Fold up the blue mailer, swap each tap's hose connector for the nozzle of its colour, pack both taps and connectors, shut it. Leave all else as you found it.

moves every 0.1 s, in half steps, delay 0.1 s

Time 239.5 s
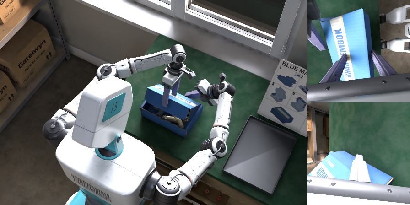C558 R523941533438571535561571465000e547890437 L503915511486596477451473417078e441857504

R488502484e521514470
Re511504485
R498502497
hold
hold
L499514498510498493500
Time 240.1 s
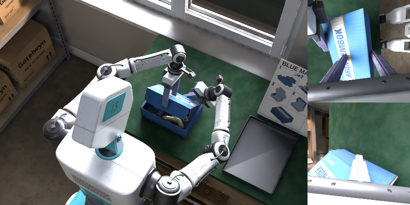C558 R521942531439571536561571465000e549892433 L503915511486596477451473417078e441857504

L496522495519498489500
R499502498500500500500 L495524494522500486500
L494526492522500486500
L494528492525500487500
L495530494527500486500
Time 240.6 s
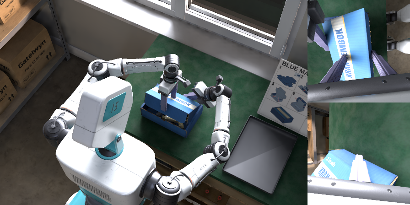C558 R521942531439571536561571465000e550892433 L502920508495600492450491414077e430858511

L496530495525500484500
L496528495522500486503
L496524495519500489500
L496522495516500491526e486498505
L493516490506500498500
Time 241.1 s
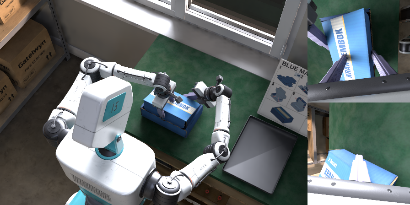C558 R521942531439571536561571465000e550892433 L501927506509598515450517415078e422860514

L490508483497500502527
L488506479
L489506481
L491516484498500501500
R500500500 L496526491
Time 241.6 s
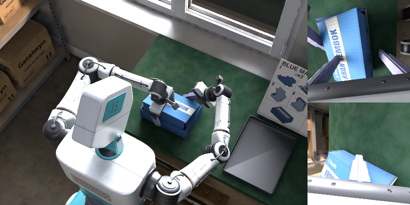C558 R520942531439571535561571465000e550892433 L498929502510598517451520415124e420860515

L495528494
L496524495
L498522497
L499522498
L499518498
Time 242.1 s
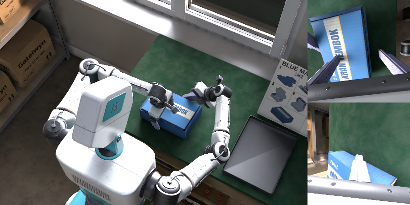C558 R520942531439571535561571465000e550892433 L497934501510598517451520415124e420863515

L499514498
hold
L499510498
hold
L499510498
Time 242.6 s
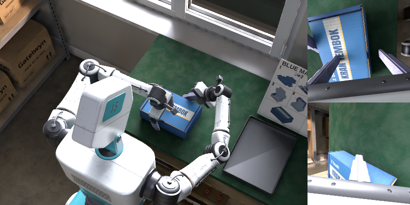C558 R520942531439571535561571465000e550892433 L497936501510598518451521415124e420864515

R504498502 L499502498495500504504
R524480502 L499466498
R546460502500500500521 L499428498
R555454495498500497500 L496422501
R554458486495500494540 L490440503e491466501
R552460480496500491537 L482452506e481468504
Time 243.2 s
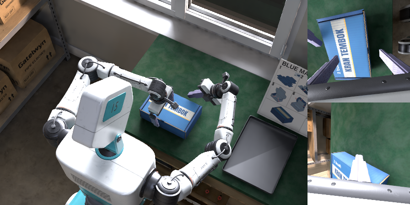C558 R530934530440572535562569464017e552885434 L497923501509598516451518415128e419856515

R551460475495500489537 L473456507500500500500
R548462470493500490500 L463462510
R544462466494500492522 L455464513
R544464458494500492500 L446468514
R542462452496498491522 L438472517
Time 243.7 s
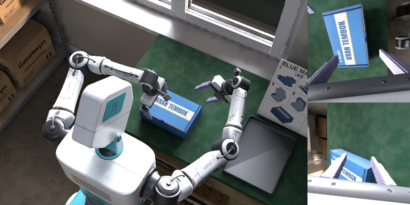C558 R544923522447579531568562460085e559879429 L487911503510598516451519415128e408851517

R540464446496498491500 L430480519
R540466439494500492522 L424484521
R537468431494500492500e536484447 L414488525
R530470432495500494500 L415492522
R517482456 L448496513
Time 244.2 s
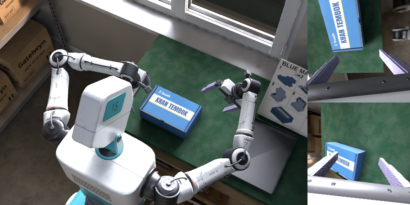C558 R554914507454584528573554458128e567876418 L468906509510598516451519415128e390851518

R507496485497498500500 L484500505
hold
hold
hold
hold
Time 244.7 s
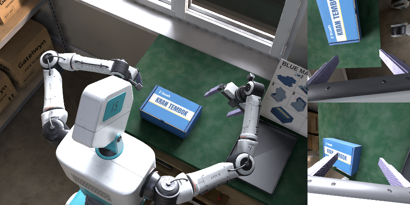C558 R556912501455585526574552458128e569875414 L461906510509598516451518415128e383852517

hold
hold
hold
hold
hold
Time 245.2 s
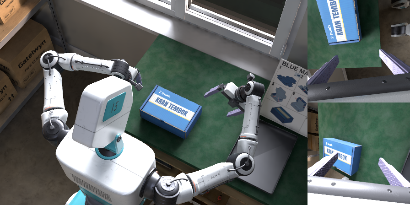C558 R556912501455585526574552458128e569875414 L461906510509598516451518415128e383852517

hold
hold
hold
hold
hold
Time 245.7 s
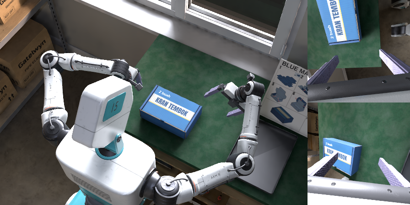C558 R556912502455585526574552458128e569875414 L461906510509598516451518415128e383852517

done
